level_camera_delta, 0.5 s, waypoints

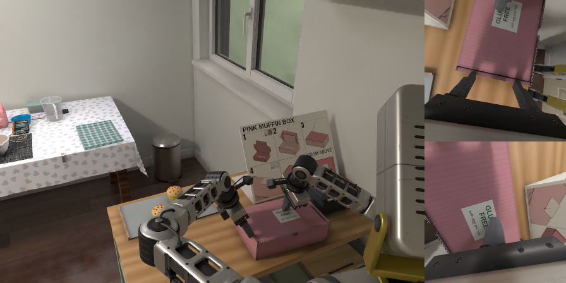R 253 742 893, -11 95 29, -33 -31 89, 0. L 105 747 813, 41 90 15, 35 0 -94, 81. Base. Camera 1711, 0 48 88, 100 0 0

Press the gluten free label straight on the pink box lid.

R526503474500500500500 L500512499499500502501 B500500500
